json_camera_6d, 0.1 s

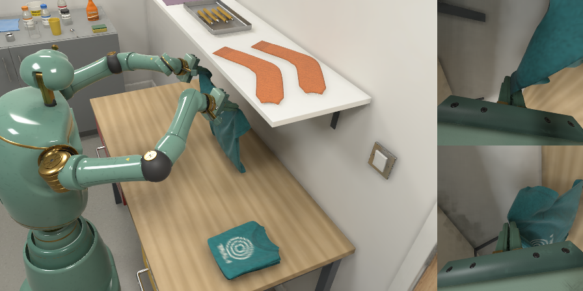R 58 -143 1445, 73 2 68, -42 80 43, 2. L -61 -322 1685, 69 -2 72, -42 81 42, 3. Base. Camera 1142, 3 -78 -62
{"right": {"position": [0.058, -0.143, 1.445], "rotation": [0.537, 0.598, -0.595, -0.417, 0.802, 0.429], "gripper": 0.002}, "left": {"position": [-0.061, -0.322, 1.685], "rotation": [0.589, 0.592, -0.550, -0.419, 0.806, 0.418], "gripper": 0.003}, "base": [0.000, 0.000, 0.000]}

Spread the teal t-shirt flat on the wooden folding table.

{"right": {"position": [0.025, -0.110, 1.454], "rotation": [0.531, 0.607, -0.591, -0.483, 0.790, 0.377], "gripper": 0.002}, "left": {"position": [-0.091, -0.290, 1.694], "rotation": [0.584, 0.607, -0.539, -0.482, 0.794, 0.371], "gripper": 0.000}, "base": [0.000, 0.000, 0.000]}
